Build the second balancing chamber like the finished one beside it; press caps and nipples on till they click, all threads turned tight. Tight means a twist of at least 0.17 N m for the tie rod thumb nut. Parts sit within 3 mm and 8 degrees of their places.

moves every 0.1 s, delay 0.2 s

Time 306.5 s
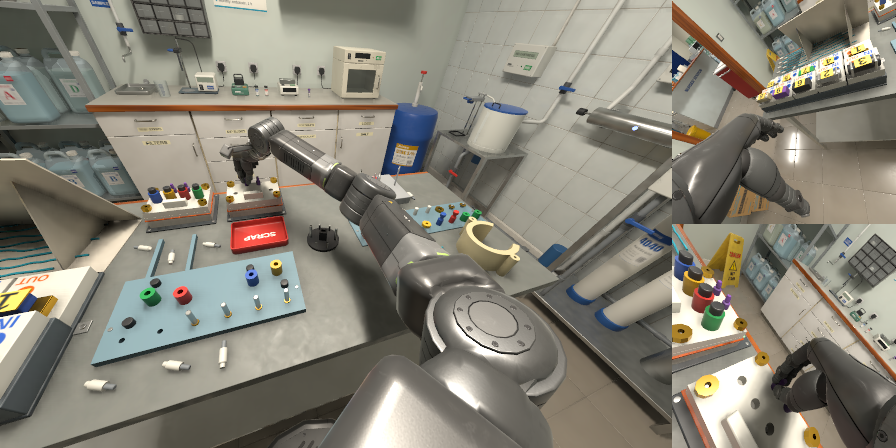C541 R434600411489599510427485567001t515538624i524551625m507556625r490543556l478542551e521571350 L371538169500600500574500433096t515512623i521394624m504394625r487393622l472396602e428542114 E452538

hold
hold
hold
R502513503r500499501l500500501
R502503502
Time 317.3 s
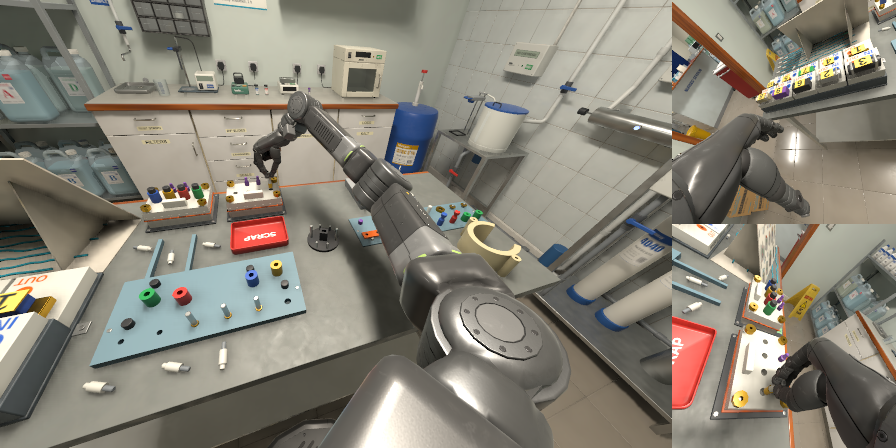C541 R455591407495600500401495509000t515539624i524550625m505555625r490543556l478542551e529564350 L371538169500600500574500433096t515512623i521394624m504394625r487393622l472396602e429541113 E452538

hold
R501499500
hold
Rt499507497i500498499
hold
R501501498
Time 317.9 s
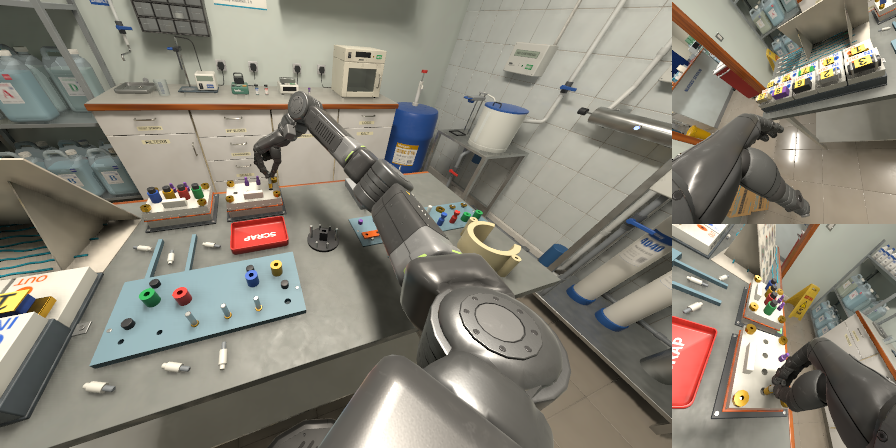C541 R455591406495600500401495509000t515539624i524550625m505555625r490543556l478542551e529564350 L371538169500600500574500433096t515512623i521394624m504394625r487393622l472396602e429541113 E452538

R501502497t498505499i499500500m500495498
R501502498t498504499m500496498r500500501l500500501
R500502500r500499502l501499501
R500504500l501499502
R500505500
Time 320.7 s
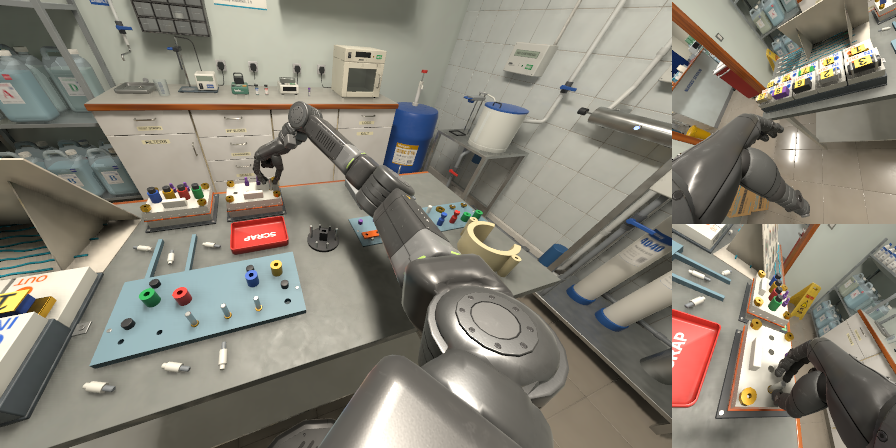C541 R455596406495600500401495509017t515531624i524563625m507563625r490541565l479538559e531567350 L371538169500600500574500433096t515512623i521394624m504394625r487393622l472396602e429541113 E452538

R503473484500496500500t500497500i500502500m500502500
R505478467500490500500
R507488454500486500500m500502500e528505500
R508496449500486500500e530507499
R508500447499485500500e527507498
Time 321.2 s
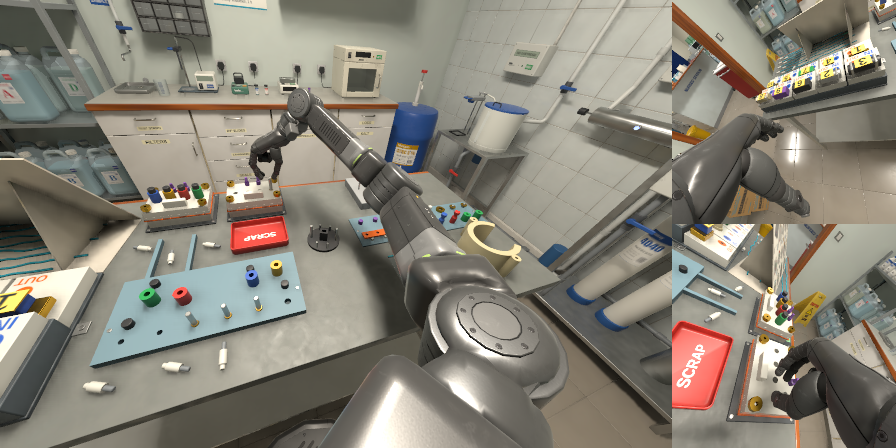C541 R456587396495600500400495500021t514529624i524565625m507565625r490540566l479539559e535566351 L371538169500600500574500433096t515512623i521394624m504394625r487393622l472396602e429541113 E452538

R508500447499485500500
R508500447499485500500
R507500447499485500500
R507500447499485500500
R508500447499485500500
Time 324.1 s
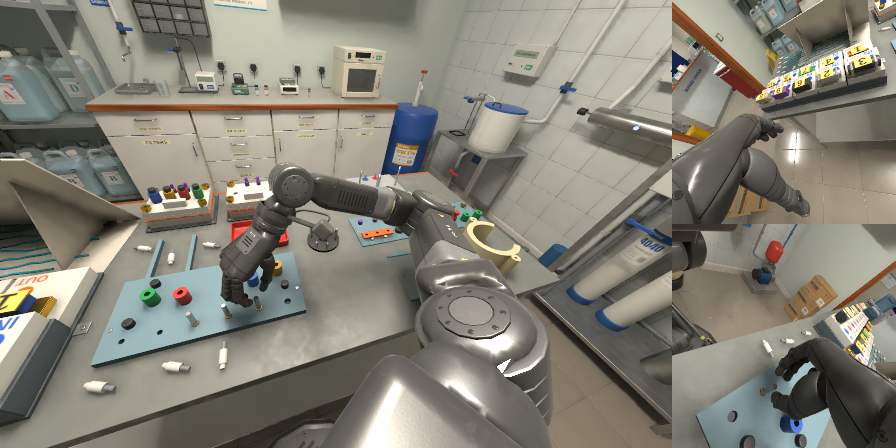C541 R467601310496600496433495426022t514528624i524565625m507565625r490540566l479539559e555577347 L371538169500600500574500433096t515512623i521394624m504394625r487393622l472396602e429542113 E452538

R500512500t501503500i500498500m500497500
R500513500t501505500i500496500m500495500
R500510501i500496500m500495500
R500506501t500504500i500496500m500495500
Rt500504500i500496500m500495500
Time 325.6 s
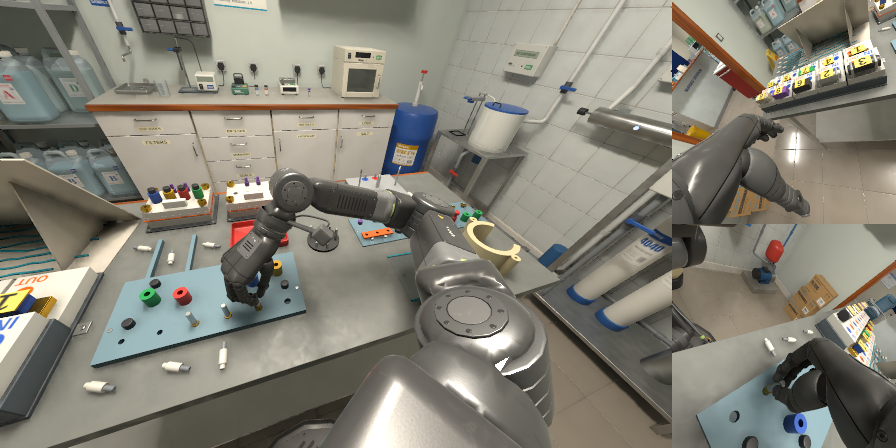C541 R467602310496600496433495426001t516538624i524554625m506554626r491540565l479539558e555578346 L371538169500600500574500433096t515512623i521394624m504394625r487393622l472396602e429542113 E452538

R495456523499504499500l500500498
R492463534500509500500r500500497l500501498
R491474542500515500500
R490484548500519500500
R489492553500519500500r499501499l500501499
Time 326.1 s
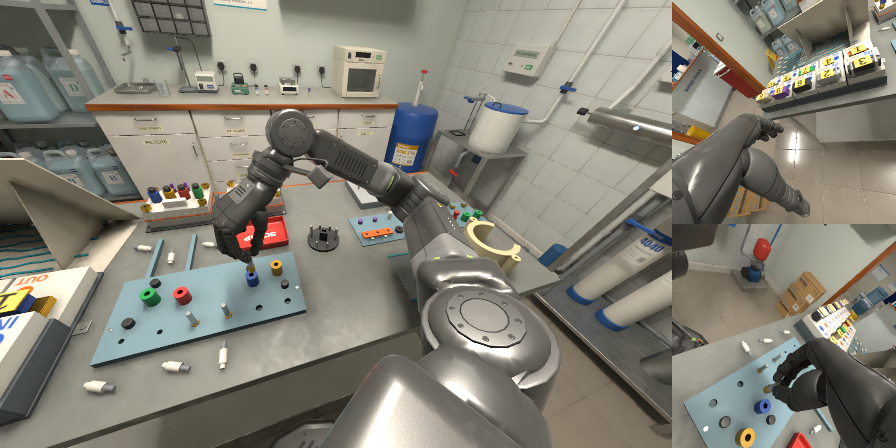C541 R465581321496600496426495433001t516538625i523554625m506554626r491540560l479540555e550570349 L371538169500600500574500433096t515512623i521394624m504394625r487393622l472396602e429541113 E452538

R488498555500518500500
R487500556501518500500t499507497m500495498l500501499
R487500556501518500500t499508497r500501498l500500499
R487500555501518500500t499509497i499496499l500500498
R487501555501518500500r500501498e487494502
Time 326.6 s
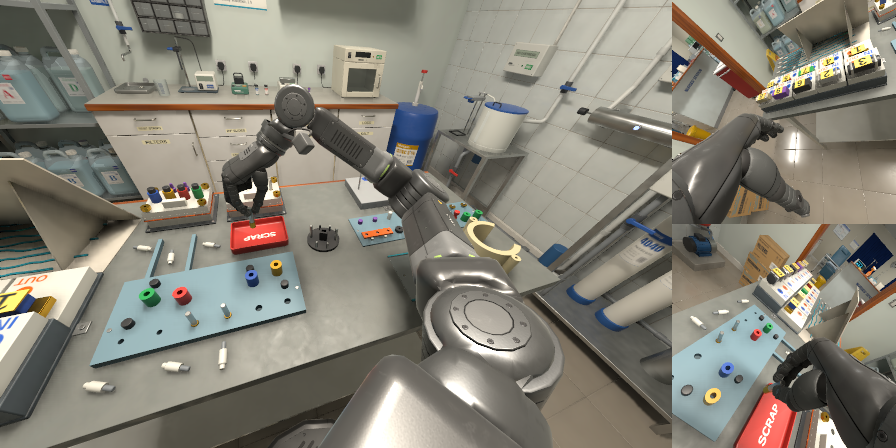C541 R459578348495600497408495461001t516538624i523554625m507554626r490541559l478541553e549568350 L371538169500600500574500433096t515512623i521394624m504394625r487393622l472396602e429541113 E452538

R487500555501517500500m499494497l500501499e485492502
R487500557501518500500r500501499l500501499
R487500556501518500500
R487500556501518500500
R487500554501517501500
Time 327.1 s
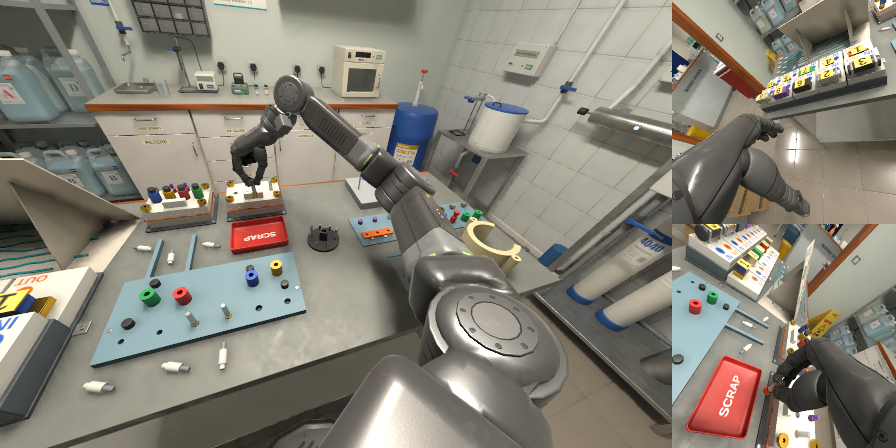C541 R452578378495600499400495493001t516538624i523554625m506554626r490542557l478542551e541565351 L371538169500600500574500433096t515512623i521394624m504394625r487393622l472396602e429541113 E452538

R488507550501516501500
R490520541502513500500
R493529527502509500500
R497530512
R500521503501501500500
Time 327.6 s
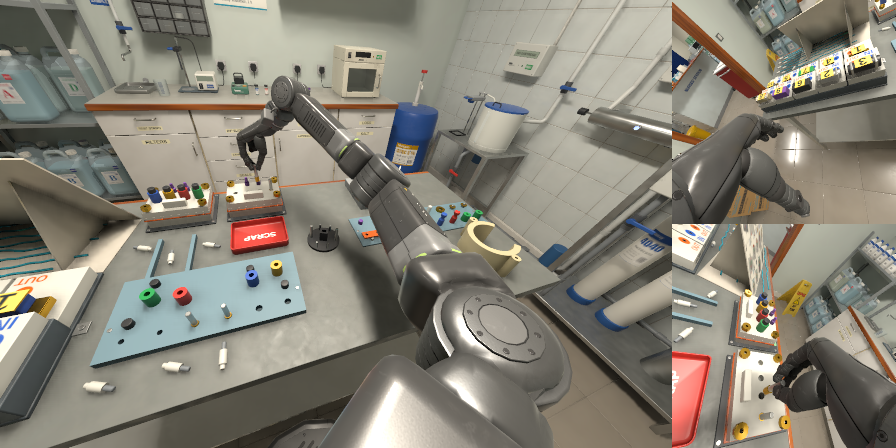C541 R447584402495600500402495520001t516538624i523554625m506554626r490542556l478542551e527561350 L371538169500600500574500433096t515512623i521394624m504394625r487393622l472396602e429541113 E452538

R501510500t498506498i500498499m500496498
Rr500500501l501499501
hold
Rl501499502
hold
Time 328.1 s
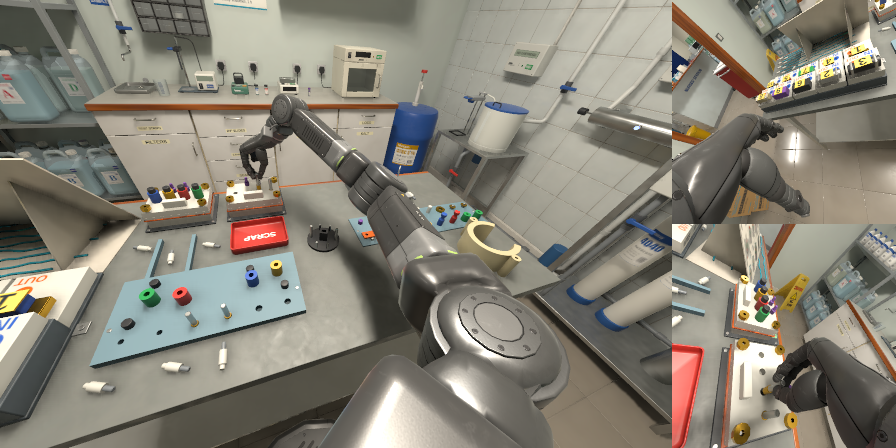C541 R446591404495600501402495522001t515538624i524554625m506554626r490542557l478541551e526565350 L371538169500600500574500433096t515512623i521394624m504394625r487393622l472396602e429541113 E452538

hold
R501499500
R501499499
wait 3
R501501500
R501504500
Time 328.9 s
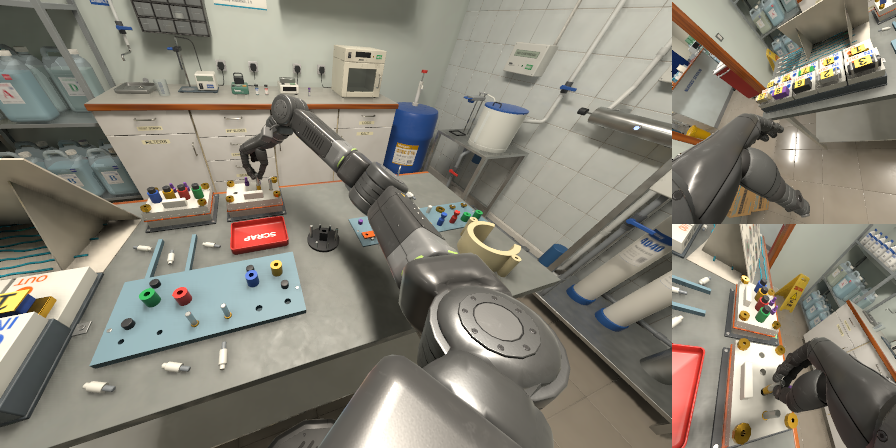C541 R446591403495600501402495522001t515538624i524554625m506554626r490542558l479541553e527565350 L371538169500600500574500433096t515512623i521394624m504394625r487393622l472396602e429541113 E452538

R501505500
R501505500
R501503500
hold
hold
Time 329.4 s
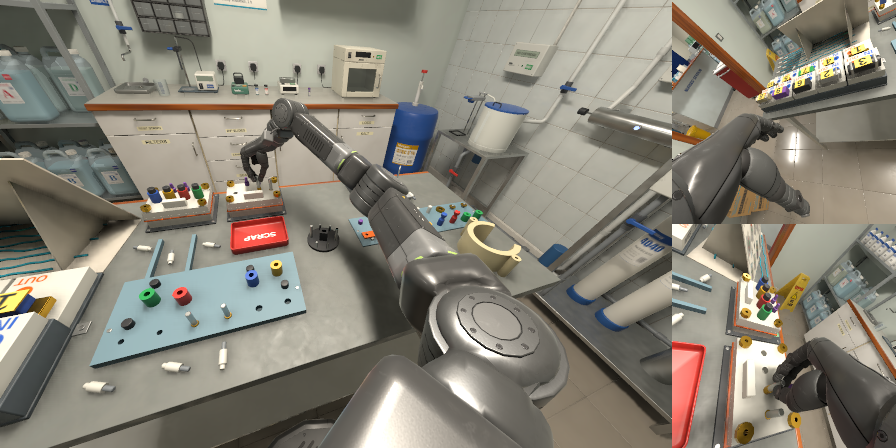C541 R446594403495600501402495522001t515538624i524554625m506554626r490542558l479541553e527566350 L371538169500600500574500433096t515512623i521394624m504394625r487393622l472396602e429541113 E452538

R501505500
R501510500t499504499i500499500m500497499r500500501
R501508500t499502500m500499500r500500501
Rt500499500i500501500m500501500r500500499
Rt500499500m500501500r500500499
Rt500498500i500502500m500502500
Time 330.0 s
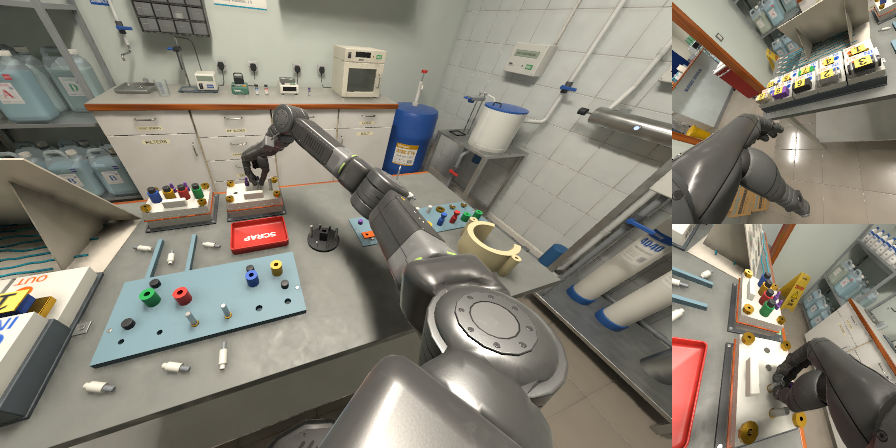C541 R447596403495600501402495522002t515537625i524554625m506554626r490542558l479541553e528568350 L371538169500600500574500433096t515512623i521394624m504394625r487393622l472396602e429541113 E452538

Rt500498500i500503500m500503500
Rt500495500i500507500m500508500r500500501l500500501
Ri500507500m500507499r500499504l500500503
hold
Rr500500504l500500503
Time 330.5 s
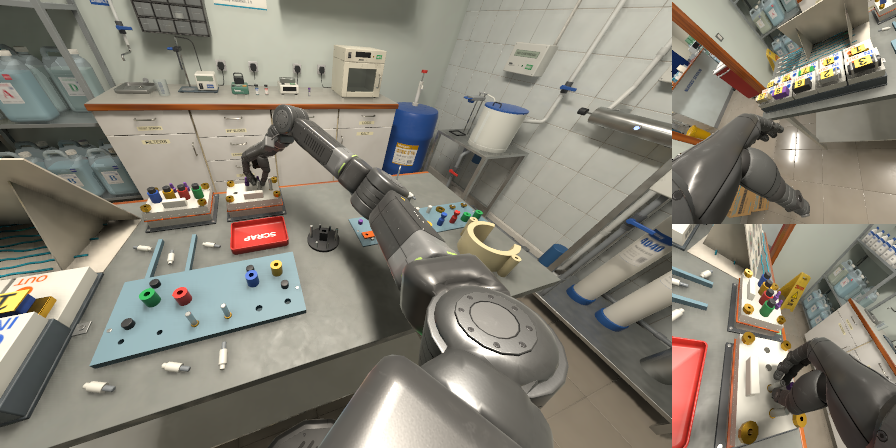C541 R447597403495600501402495522012t515533625i524559625m506560626r490542558l479541553e528568350 L371538169500600500574500433096t515512623i521394624m504394625r487393622l472396602e429541113 E452538

Rr499500503
Rl500500502
Rr500500502
Rr500500502
Rl500499501
Rr500499501
R500492499r500499501
R501479496l501499501e502489502
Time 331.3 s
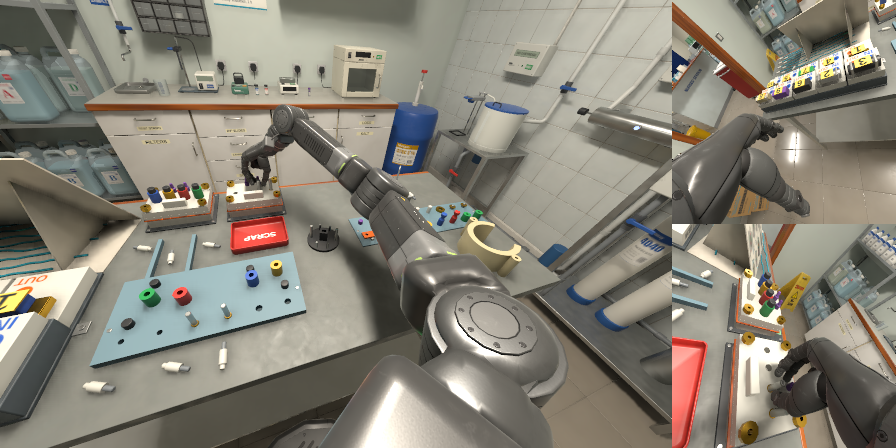C541 R447597403495600501402495522017t515531625i524563625m506563625r490541565l478540558e528568350 L371538169500600500574500433096t515512623i521394624m504394625r487393622l472396602e429541113 E452538

R502473484500497500500t500498500i500502500m500502500e509489502
R504479466500492500500e518497502
R504488453500488500500
R505496448499488500500
R505499447499488500500
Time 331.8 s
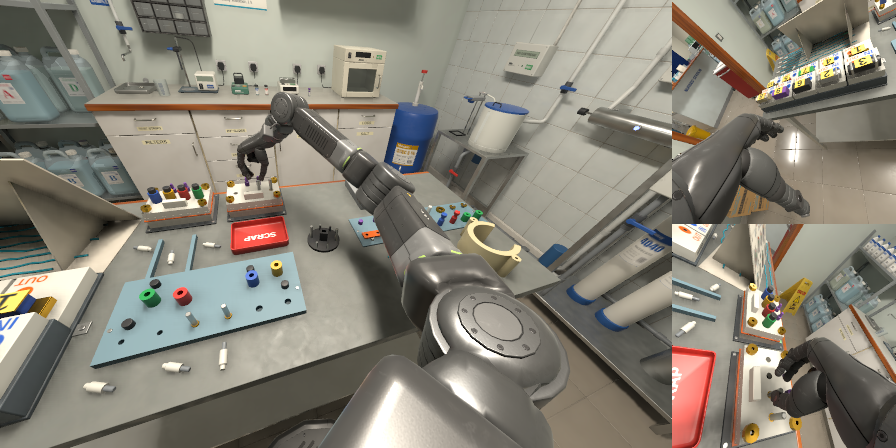C541 R447588396495600501401495516020t515529625i524564625m506565625r490540566l479539560e532566350 L371538169500600500574500433096t515512623i521394624m504394625r487393622l472396602e429542113 E452538

R505500447499487500500
R504500446499487500500
R504500445499487500500
R505499446499488500500
R505499447499488500500e509501499
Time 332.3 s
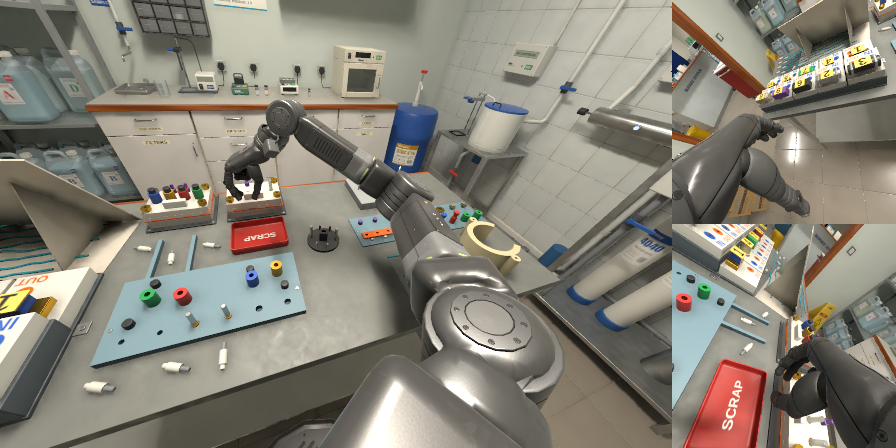C541 R449587368495600500400495494021t515529625i524565625m507565625r490540566l479539560e542570350 L370538169500600500574500433096t515512623i521394624m504394625r487393622l472396602e429542113 E452538

R504500446499487500500e506500500
R504500446499487500500
R504500447499487500500
R504499447499488500500
R504501448499488500500
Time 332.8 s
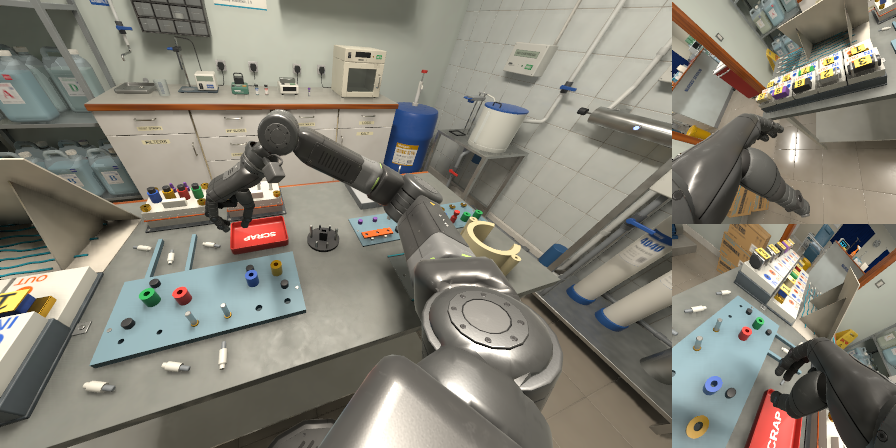C541 R451587340495600499404495472021t515529625i524565625m507565625r490540566l479539560e546570350 L371538169500600500574500433096t515512623i521394624m504394625r487393622l472396602e429541113 E452538

R504503447500487500500
R504511452500488500500
R503524460499490500500
R503531475499494500500
R502530487
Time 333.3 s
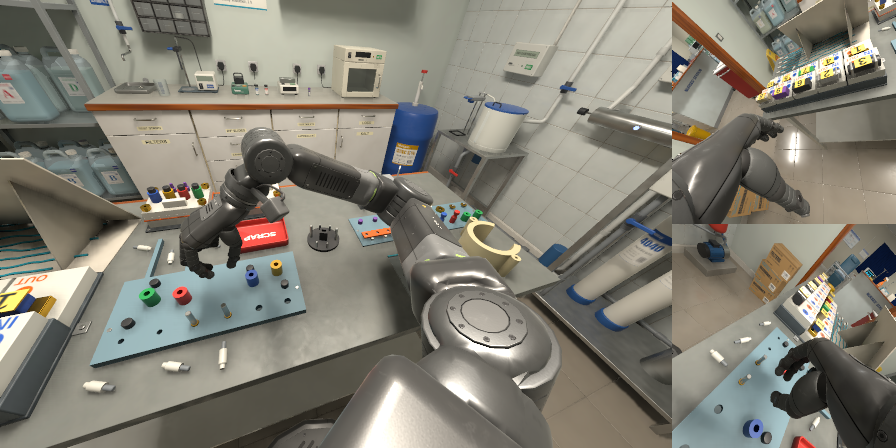C541 R453589312495600498413495451021t515529625i524565625m507565625r490540566l479539560e542573350 L371538169500600500574500433096t515512623i521394624m504394625r487393622l472396602e429541113 E452538

R501520497
R501509500
hold
hold
hold
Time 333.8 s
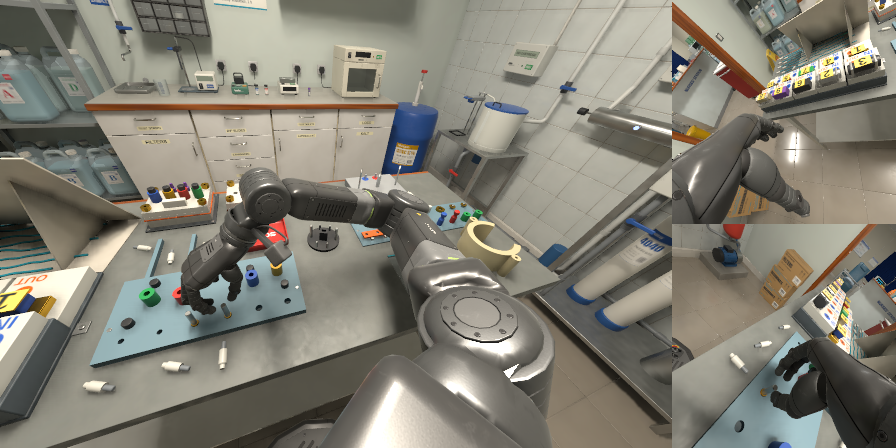C541 R453601305496600497416495446021t515529625i524565625m506565625r490540566l479539560e543579348 L371538169500600500574500433096t515512623i521394624m504394625r487393622l472396602e429541113 E452538

hold
hold
R499500502
hold
hold
R501499501
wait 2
R500506501
R500512501t500505500i500497500m500497500
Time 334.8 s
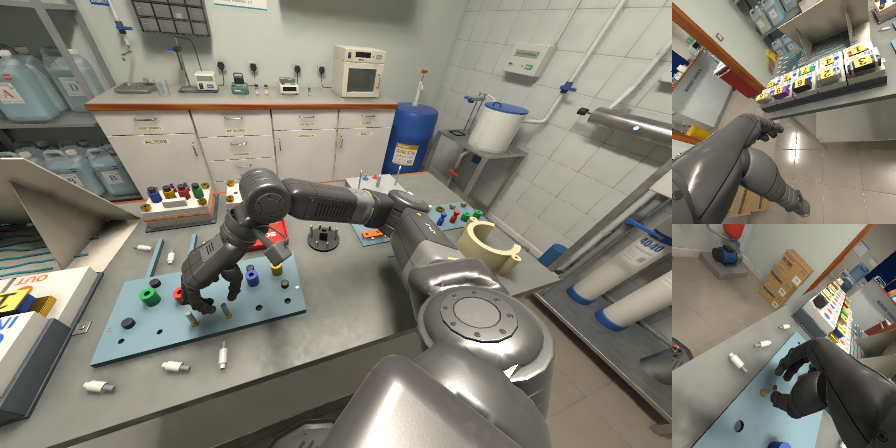C541 R453601305495600497416495447021t515529625i524565625m507565625r490540566l479539560e543579348 L371538169500600500574500433096t515512623i521394624m504394625r487393622l472396602e429541113 E452538

R501513501t500507500i500495500m500495500
R501511501i500495500m500495500
R501506501t500506500i500494500m500495500
R500502501t500506500i500494500m500495500
Rt500506500i500494500m500495500
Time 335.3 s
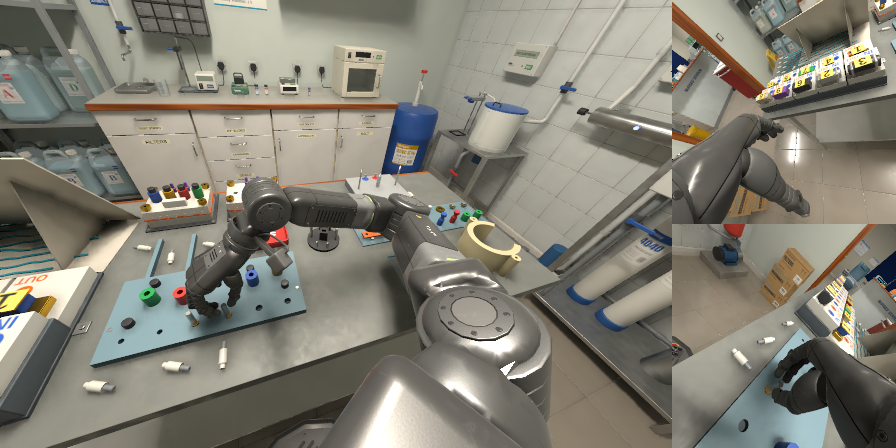C541 R453606305496600497416495446011t515535625i524561625m506561625r490540566l479539560e544581347 L371538169500600500574500433096t515512623i521394624m504394625r487393622l472396602e429541113 E452538

Rt500506499i499494500m500495500
Ri499498499m500499499
Rt500509497i499498499m499497498r500500498l500500499
Rt501512496i499497498m499496497r500500497l501500497
R501494501t501510496
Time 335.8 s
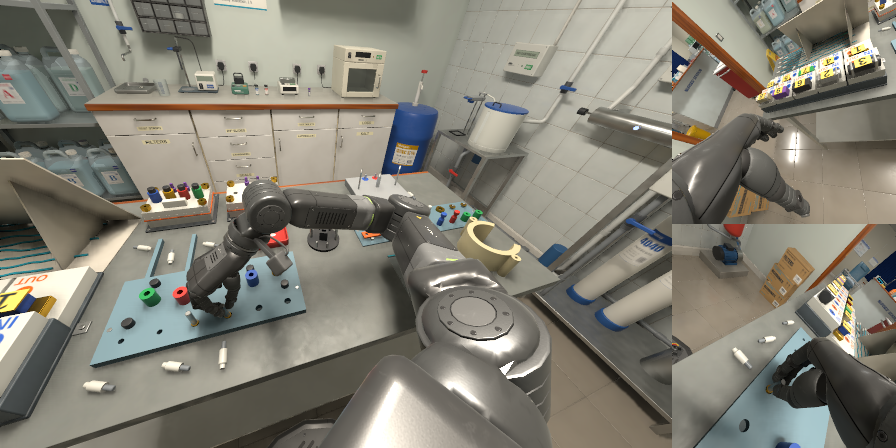C541 R453606305495600497416495447002t515539625i524554626m507557626r490540566l479539560e544581347 L371538169500600500574500433096t515512623i521394624m504394625r487393622l472396602e429541113 E452538

R501484501i499495498m500494498r500500497l501501497
R500471503r500500497l501500497e493485504
R499461506e489480505
R498455514500501500500m500494497r500500497l500500498e490479505
R496455525500503500500e492480505
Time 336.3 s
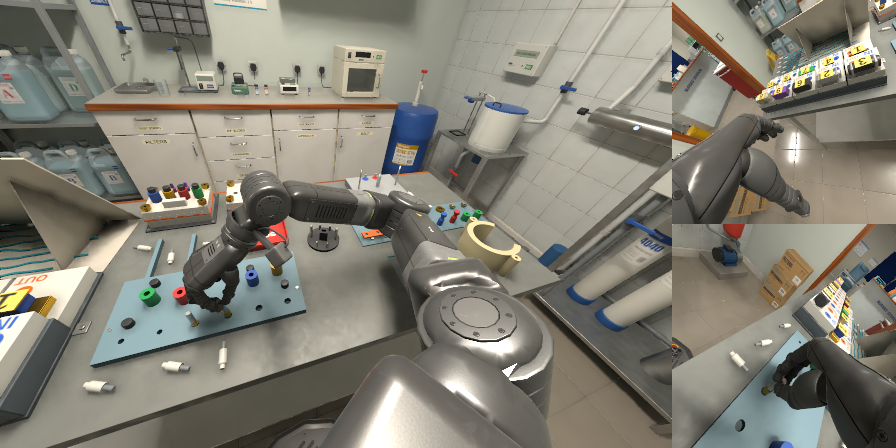C541 R453600305495600497416495447000t515541624i524554625m506557626r490540562l479540556e543578348 L371538169500600500574500433096t515512623i521394624m504394625r487393622l472396602e429541113 E452538

R494462537500507500500t500509497r500501497l500500498
R493473546499512500500
R492484553499515500500r500501498l500501498
R492493555500515500500
R492498555501513500500
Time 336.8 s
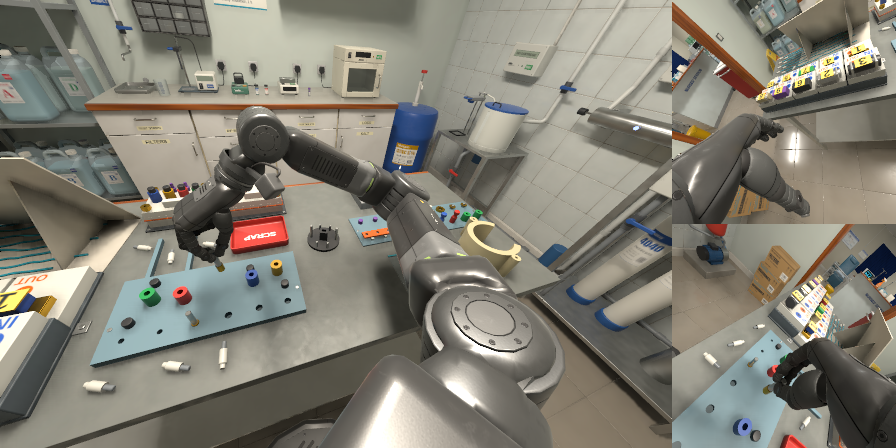C541 R451580320495600497411495455000t516541624i524554625m506557625r490540558l479539553e540569350 L371538169500600500574500433096t515512623i521394624m504394625r487393622l472396602e429541113 E452538

R491499555501513500500r500501499l500501499
R491500556500513500500
R491500555500513500500
R491500555501513500500r499502499l500501500
R491500555501513500500e487491501
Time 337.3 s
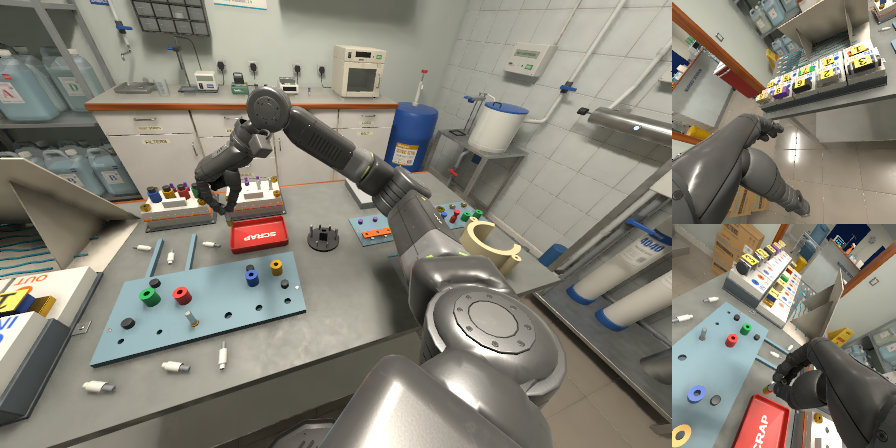C541 R446578348495600498402495479000t516541624i524554625m506557625r490541556l478541551e539567351 L371538169500600500574500433096t515512623i521394624m504394625r487393622l472396602e429541113 E452538

R491500556501513500500
R491500556501513500500
R491500555501513500500
R490499555501513500500
R491507549501512500500t499509498i499497499
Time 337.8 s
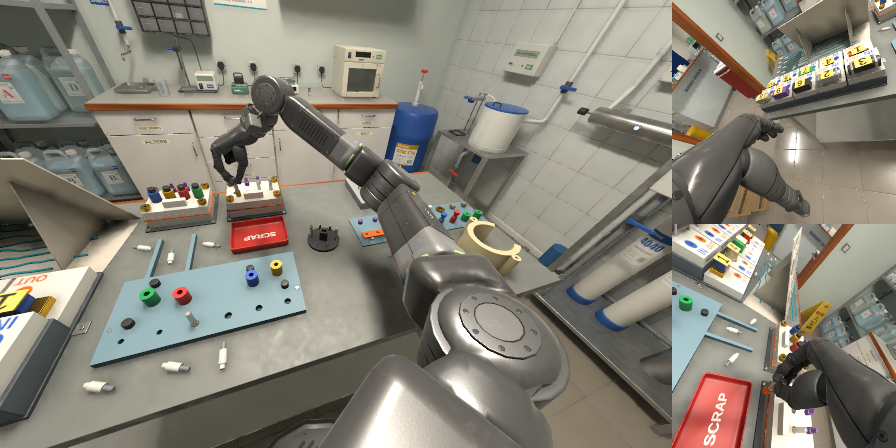C541 R442578377495600499400495502000t516541624i524554625m506557625r490543556l478542551e531564351 L371538169500600500574500433096t515512623i521394624m504394625r487393622l472396602e429541113 E452538

R493520541501510501500
R496528527501507501500
R498528512
R500520503
R501510500501500500500
